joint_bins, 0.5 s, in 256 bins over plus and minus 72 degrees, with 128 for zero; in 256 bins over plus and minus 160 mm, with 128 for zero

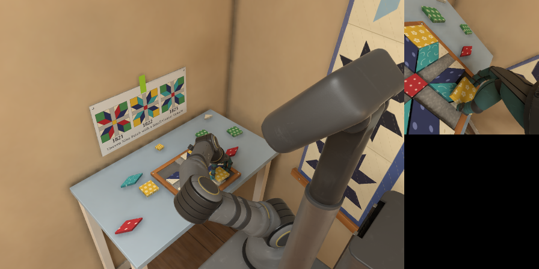R joints -67 54 -90 127 35 46 49, 379 -131 871, -1 10 -100, -1 -100 -10, 51, tips 13 7 105, 18 71 105, 3 71 106. Torso joints 489. Base. Camera -133 481 1691, 55 -55 -63, -70 -71 1

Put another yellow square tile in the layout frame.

141 123 133 126 128 120 119 116 128 128 128 128 128 128 128 128 128 128 128 128 128
